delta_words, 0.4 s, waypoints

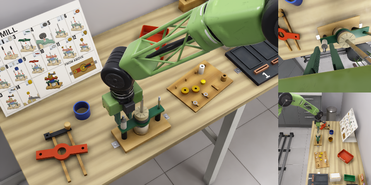R -42 973 636, 0 100 -1, 84 1 54, 29. Base. Camera 1099, 1 79 61, 100 -1 0

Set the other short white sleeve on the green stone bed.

R right 15 up 81 away 15 ccw 5 B500500500
